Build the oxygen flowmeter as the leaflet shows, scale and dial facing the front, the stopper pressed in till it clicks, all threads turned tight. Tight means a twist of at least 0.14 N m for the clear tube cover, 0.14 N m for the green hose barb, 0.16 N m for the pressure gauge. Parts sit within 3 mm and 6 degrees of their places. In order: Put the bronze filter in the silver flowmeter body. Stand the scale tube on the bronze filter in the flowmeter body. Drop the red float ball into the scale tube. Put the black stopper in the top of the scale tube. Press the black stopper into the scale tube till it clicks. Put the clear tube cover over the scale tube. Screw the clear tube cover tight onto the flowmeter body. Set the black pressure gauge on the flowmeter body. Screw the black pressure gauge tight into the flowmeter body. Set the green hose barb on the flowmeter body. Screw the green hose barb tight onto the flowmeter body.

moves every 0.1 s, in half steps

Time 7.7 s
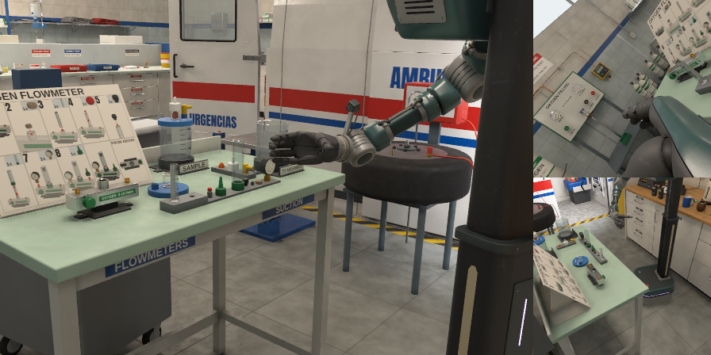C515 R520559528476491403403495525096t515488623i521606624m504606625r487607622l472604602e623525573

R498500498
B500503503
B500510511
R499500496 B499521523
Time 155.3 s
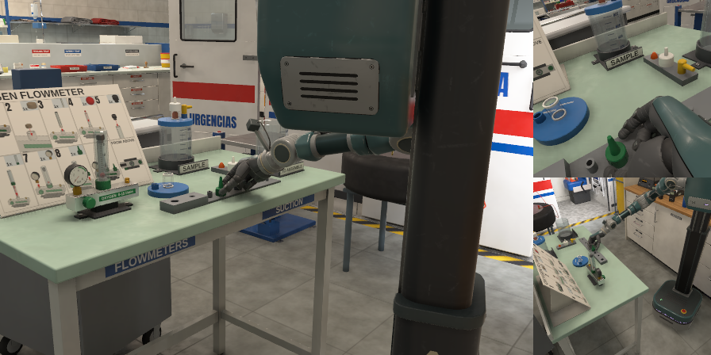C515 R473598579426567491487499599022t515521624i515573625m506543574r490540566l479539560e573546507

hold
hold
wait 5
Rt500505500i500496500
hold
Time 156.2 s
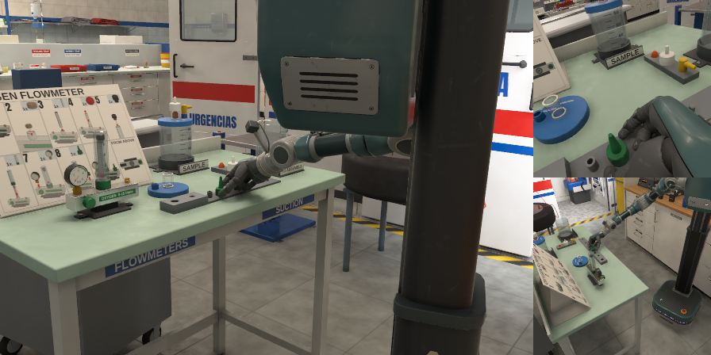C515 R472598579426567492487499599021t515522624i515572625m506543574r490540566l479539560e573546507

Rt500505500i500496500
Rt500504500i500496500
Rt500504500i500496500
Rt500504500i500496500
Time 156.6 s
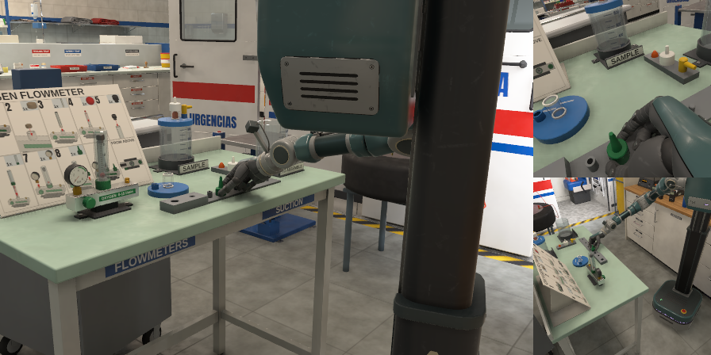C515 R472598579426567492487499599012t515528624i516567625m506543574r490540566l479539560e573546507

Rt500501500i500498500
Rt500503499i500496499m500500499r500500499l500500499
Rt500508498i500492498m500500497r500500497l500500497
Rt501510497i501491497l501500497
R503488496500498500500t500510498i501490498m500500497r500500497
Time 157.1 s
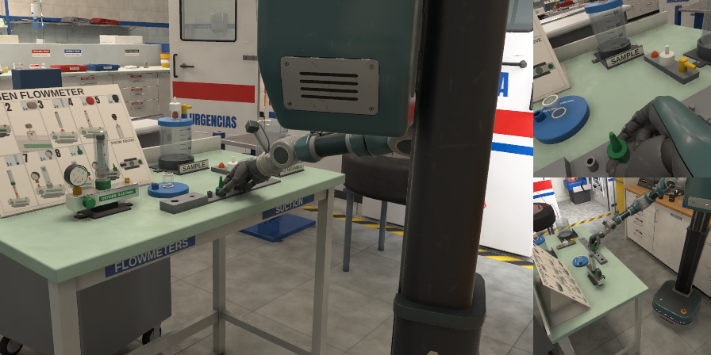C515 R472598579426567492487499599010t515529624i515566625m506543572r490540564l479539558e573546507

R503468494500492500500m500500497r500500497l501501497
R488446488500486500500m500500497
R461432476500482500500m500500497r500500497l500500498
R432434467500480500500t501510497m500500497r499500497l500500498
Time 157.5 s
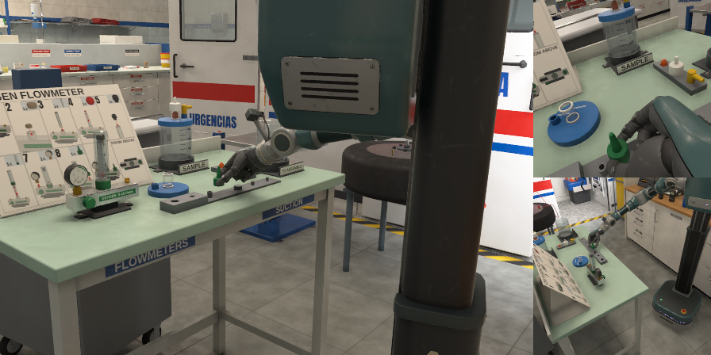C515 R470589577427567486479499598010t515529624i515565625m506544569r491540561l479540555e575538513

R413442462500478500500e464458551
R399454460500476500500m500500497r500501497l500501498
R393464459500476500500
R391472461500476500500
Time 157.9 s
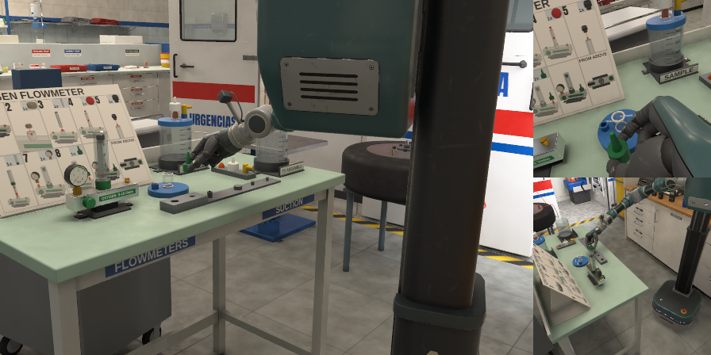C515 R450580569431567474464499593010t515529624i515566626m507544565r490541557l479541552e566532522

R392480463500478500500m500501498r499501499l500501499
R392486463500478500500
R392494463500478500500
R404500467500476500500t501509498m500501499r500501499
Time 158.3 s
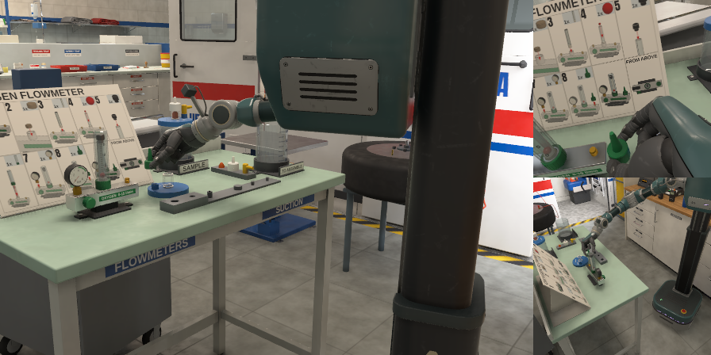C515 R429578562436567464450499587011t515529624i515566626m507545563r490542557l478541551e548536525

R427512475500476502500
R456512483500482502500
R483508491
hold
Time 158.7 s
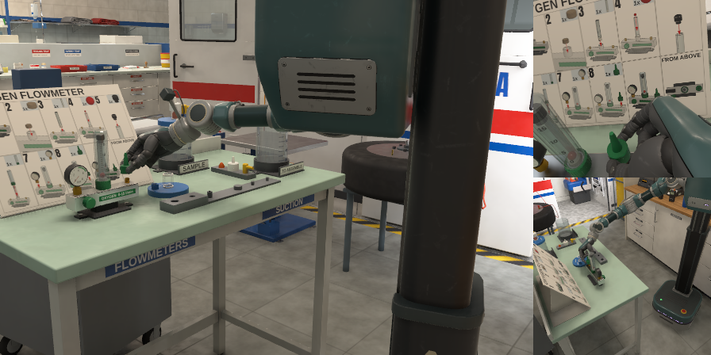C515 R418580559440567456440499580011t515529624i515565626m507545562r490542556l478542551e536540524

hold
hold
R501510494502500502500
R501520492503500505500
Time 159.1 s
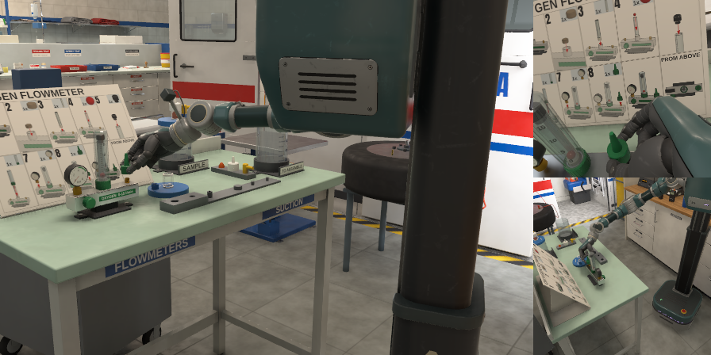C515 R418581559440567456440499580011t515529624i515565626m507545562r490542556l478542551e536541524

R503526492
R501518496
R501510496
hold
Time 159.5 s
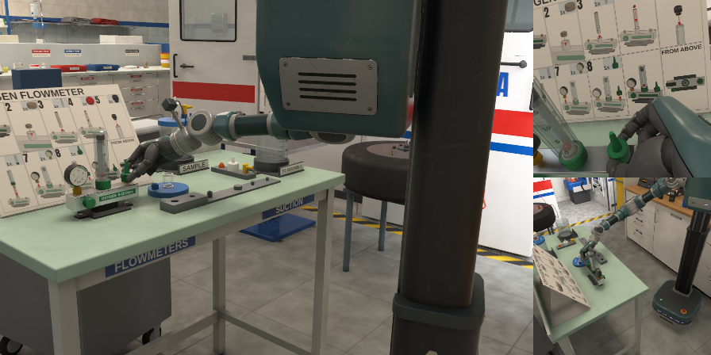C515 R418585559439566457440497580011t515529624i515565625m507545562r490542556l478542551e536543522

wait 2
Rt500505499i501495499
Rt499500500i500500501
R501500496t500499500i500501500
Rt500498500i500501500
Rt500498500i500502499
Rt500497500i500503500
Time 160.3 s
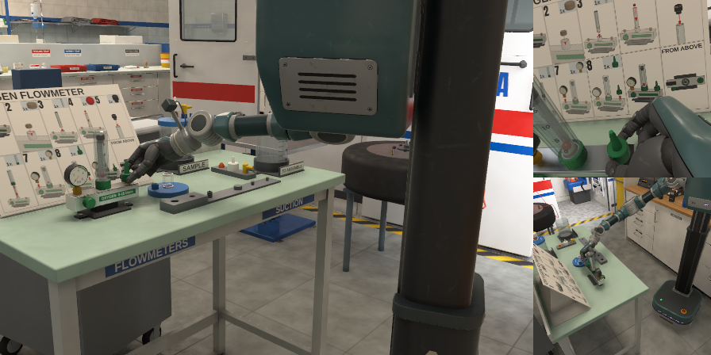C515 R418585558439566457440497580015t515527624i515568626m507545562r490542556l478542551e536544522

Rt500498500i500502500
Ri500501500m500499505r500500503l500499502
R502498498500506498500m500498507r500499504l501498506
R503500496500516498500m500499508r500500505
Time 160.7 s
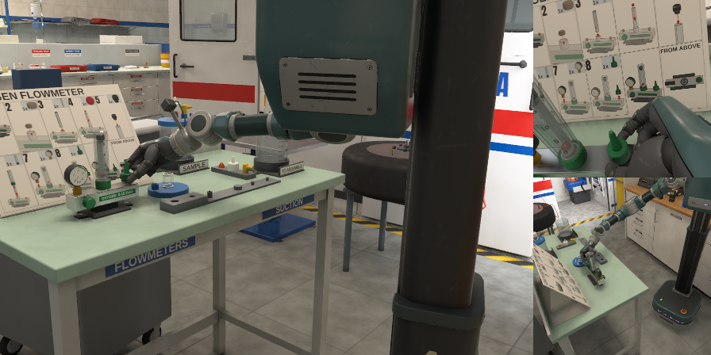C515 R418585559438567458442498582016t515525624i515570626m507544568r490542560l479540555e536543522

R501500494501522496500m500500506r500500504l500499502
R499500492501524496500m500500505r500500503l500500502
R512498490500520498500m500500502
R535500483m500500502r500500502
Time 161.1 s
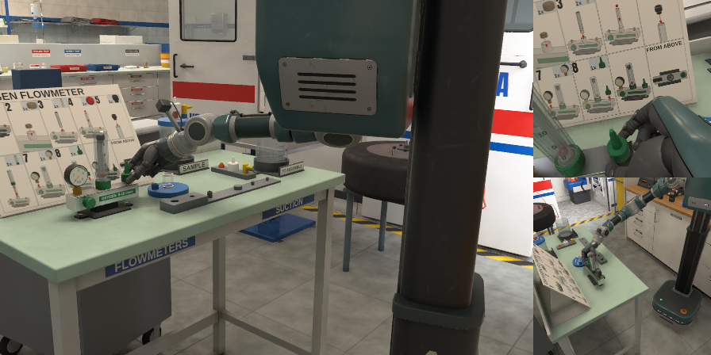C515 R419586558434568468455498589017t515525624i515571626m507543573r490542563l478539558e538545521

R543498495l500500502
R528498518i500496499
R501498535i500494499r500499501
R476498537500500500500i500498500
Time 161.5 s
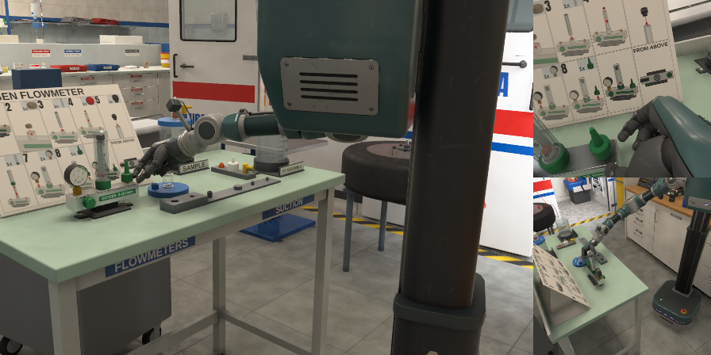C515 R423586562434568468455498589016t515525624i515569625m507543574r490541565l478539559e542543522

R455498515r500499501l501500500
R438498484r500499501
R442498459t502502500
R455506440t509506501
